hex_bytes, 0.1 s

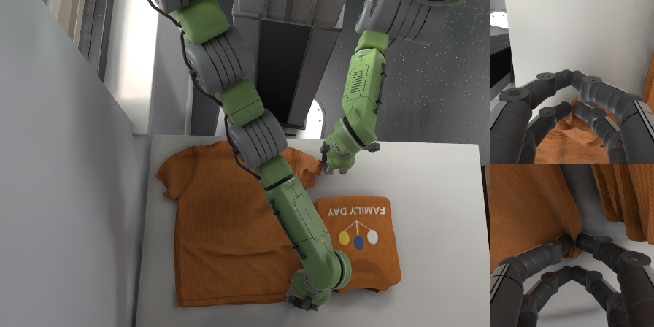R 142 1182 -52, -11 96 -26, 92 1 -38, 0, tips 18 -5 147, 18 10 148, -18 4 147, -18 -5 147. L 233 1147 299, 0 100 0, 1 0 -100, 0, tips 18 4 147, 18 -6 148, -18 -8 148, -18 9 148. Base. Camera 1203, 0 97 25, 100 0 0

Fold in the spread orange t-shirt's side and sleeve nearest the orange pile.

7F48027EF800800800FFF8008008008008008008008008008008008007FA8037D47E97DF7FEFFF800800800800800800800800800800800800800800800
